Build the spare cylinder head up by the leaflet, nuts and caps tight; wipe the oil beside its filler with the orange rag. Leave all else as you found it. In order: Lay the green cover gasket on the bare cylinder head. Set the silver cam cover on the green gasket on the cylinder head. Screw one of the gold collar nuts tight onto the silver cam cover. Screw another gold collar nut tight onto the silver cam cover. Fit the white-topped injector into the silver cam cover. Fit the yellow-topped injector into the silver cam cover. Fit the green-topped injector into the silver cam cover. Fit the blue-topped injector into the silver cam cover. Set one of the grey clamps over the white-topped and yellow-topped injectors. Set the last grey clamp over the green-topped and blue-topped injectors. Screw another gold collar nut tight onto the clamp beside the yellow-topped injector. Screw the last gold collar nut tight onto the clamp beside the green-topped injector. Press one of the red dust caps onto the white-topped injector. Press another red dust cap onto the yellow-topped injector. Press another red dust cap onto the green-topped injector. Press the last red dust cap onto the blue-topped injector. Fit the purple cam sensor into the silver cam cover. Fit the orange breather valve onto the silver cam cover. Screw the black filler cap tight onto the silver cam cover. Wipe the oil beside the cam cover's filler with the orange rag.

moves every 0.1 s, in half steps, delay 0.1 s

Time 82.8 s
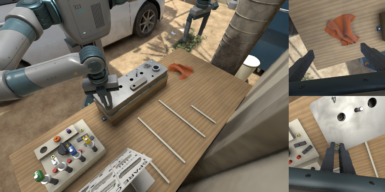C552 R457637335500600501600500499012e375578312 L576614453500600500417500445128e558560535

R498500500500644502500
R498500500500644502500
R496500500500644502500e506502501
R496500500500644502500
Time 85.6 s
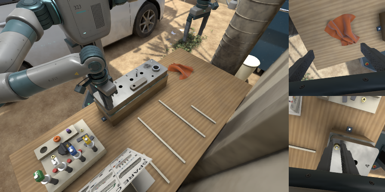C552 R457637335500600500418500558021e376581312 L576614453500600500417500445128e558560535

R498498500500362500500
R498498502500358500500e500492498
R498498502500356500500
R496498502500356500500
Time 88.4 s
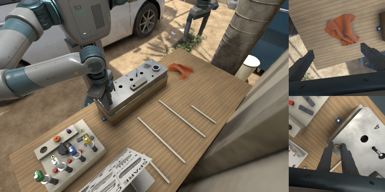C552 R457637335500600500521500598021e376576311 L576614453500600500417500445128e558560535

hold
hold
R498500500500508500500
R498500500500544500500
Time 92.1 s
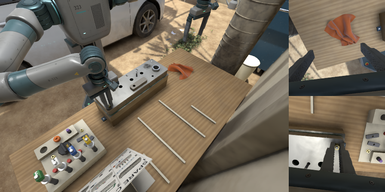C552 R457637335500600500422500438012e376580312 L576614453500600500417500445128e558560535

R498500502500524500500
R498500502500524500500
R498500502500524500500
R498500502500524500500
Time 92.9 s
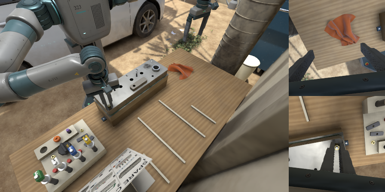C552 R457637335500600500408500462012e376580312 L576614453500600500417500445128e558560535

R498500502500526500500
R498500502500526500500
R498500502500526500500
R498500502500528500500e502498500
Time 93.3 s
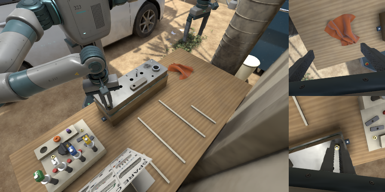C552 R457637335500600500403500474012e376581312 L576614453500600500417500445128e558560535

R498500502500528500500
R498500502500528500500
R498500500500528500500
R498500500500528500500
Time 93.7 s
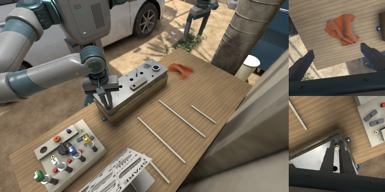C552 R457637335500600500401500488013e376580312 L576614453500600500417500445128e558560535

R498500500500526500500
R498500500500520500500
hold
hold
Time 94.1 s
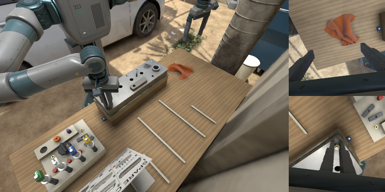C552 R457637335500600500400500501013e376580312 L576614453500600500417500445128e558560535

hold
hold
R498500500500502500510
hold
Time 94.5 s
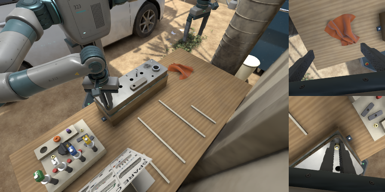C552 R457637335500600500400500502019e376580312 L576614453500600500417500445128e558560535

hold
hold
R496480502
R496450500
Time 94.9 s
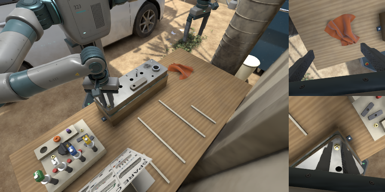C552 R457637335500600500400500503023e376580312 L576614453500600500417500445128e558560535

R483438490500496498500
R461452471500488498500
R431486452500480500500
R405520433500472500500
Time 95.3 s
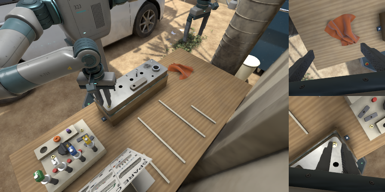C552 R452629331500600500400500497023e371577311 L576614453500600500417500445128e558560535

R388542421500468500500e380506510
R381550416500466500500
R381552416500466500500
R381552416500466500500
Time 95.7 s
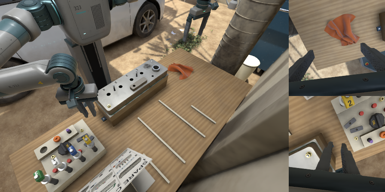C552 R435637318500600500402500479023e350578313 L576614453500600500417500445128e558561535

R381554416500464500500
R381554414500464500500
R381552414500464500500
R381552414498466500500e417492535
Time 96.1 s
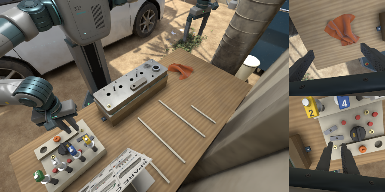C552 R416646304500600501408501460023e332579319 L576614453500600500417500445128e558561535

R383552416498466500500
R383554418498464500500
R399562430498470500500
R427576449498478500500
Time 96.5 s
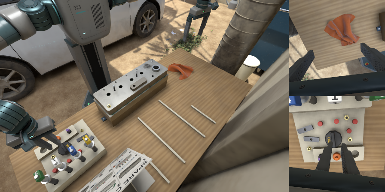C552 R397655290500600501418501443023e320578324 L576614453500600500417500445128e558560535

R459570471
R479548488
hold
hold
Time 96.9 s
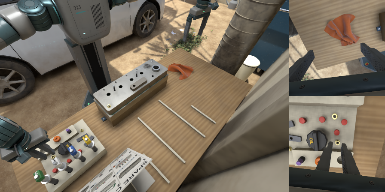C552 R392664286501600501421501439023e318580325 L576614452500600500417500445128e558560535

R500498502
hold
hold
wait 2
R502496502
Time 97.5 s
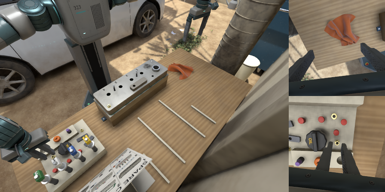C552 R392664286500600500420500439023e318580325 L576614453500600500417500445128e558560535

hold
hold
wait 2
R496518502
R494536501500500502500
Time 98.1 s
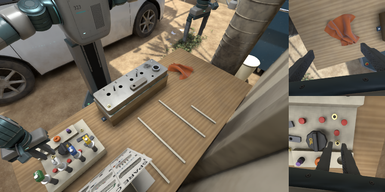C552 R392664286500600500420500439023e318580325 L576614453500600500417500445128e558560535

R494546501
R496540502
R498532502
R498526502
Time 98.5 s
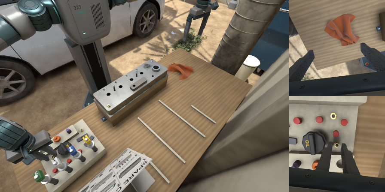C552 R392671286500600500420500439023e319582325 L576614453500600500417500445128e558560535

R500516502
hold
hold
R500500502500500500477
